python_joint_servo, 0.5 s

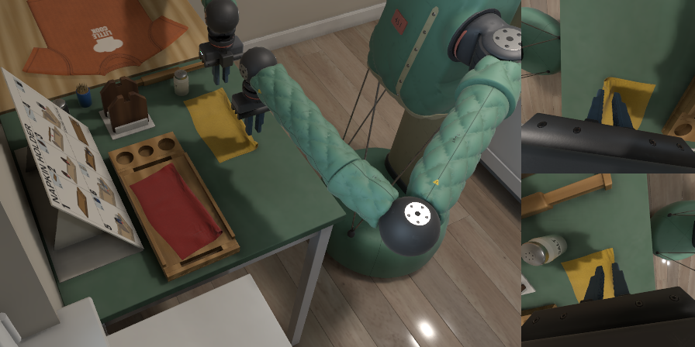R joints 89 53 -89 125 89 -90 -16, 626 -187 63, 0 0 -100, -100 3 0, 16. L joints 82 34 -82 119 86 -96 -7, 630 22 64, 0 0 -100, 100 -3 0, 16. Torso joints 531. Base. Camera 1145 902 1129, -34 -54 -77, -88 46 6
right.servo_j([1.546, 0.920, -1.549, 2.181, 1.548, -1.578, -0.279])
right.gripper.move(0.016)
left.servo_j([1.439, 0.591, -1.428, 2.079, 1.498, -1.684, -0.123])
left.gripper.move(0.016)
torso.move(0.531)
base.move(0.000, 0.000, 0.000)

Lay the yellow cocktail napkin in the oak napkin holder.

right.servo_j([1.544, 0.915, -1.548, 2.177, 1.548, -1.577, -0.286])
right.gripper.move(0.038)
left.servo_j([1.437, 0.595, -1.429, 2.081, 1.497, -1.683, -0.124])
left.gripper.move(0.038)
